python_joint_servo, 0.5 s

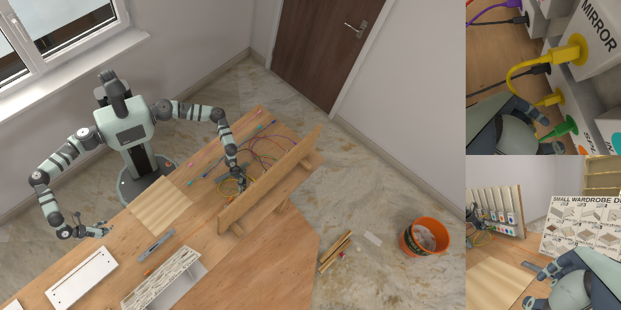R joints 104 66 71 79 40 -56 -62, 504 -276 201, -38 69 -62, 87 49 1, 15, tips 12 21 104, 13 59 105, 5 37 62, -8 34 55. L joints 72 67 103 82 55 21 50, 591 447 66, 78 -33 -53, 18 -69 71, 15, tips 13 -20 104, 13 -59 105, 5 -37 60, -8 -33 55. Torso joints 712. Base. Camera 1209 -28 1892, -41 26 -88, 46 89 5
right.servo_j([1.808, 1.159, 1.243, 1.384, 0.692, -0.971, -1.086])
right.gripper.move(0.015)
right.move_thumb(0.012, 0.021, 0.104)
right.move_index(0.013, 0.059, 0.105)
right.move_middle(0.005, 0.037, 0.062)
right.move_ring(-0.008, 0.034, 0.055)
left.servo_j([1.260, 1.173, 1.790, 1.432, 0.963, 0.362, 0.870])
left.gripper.move(0.015)
left.move_thumb(0.013, -0.020, 0.104)
left.move_index(0.013, -0.059, 0.105)
left.move_middle(0.005, -0.037, 0.060)
left.move_ring(-0.008, -0.033, 0.055)
torso.move(0.712)
base.move(0.000, 0.000, 0.000)

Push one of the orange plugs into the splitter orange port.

right.servo_j([1.808, 1.158, 1.243, 1.383, 0.691, -0.972, -1.086])
right.move_middle(0.005, 0.036, 0.062)
left.servo_j([1.286, 1.412, 1.788, 1.698, 0.798, 0.212, 0.557])
left.move_thumb(0.012, -0.020, 0.105)
left.move_index(0.012, -0.059, 0.105)
left.move_middle(0.005, -0.037, 0.063)
left.move_ring(-0.008, -0.034, 0.055)
base.move(0.000, 0.000, 0.001)
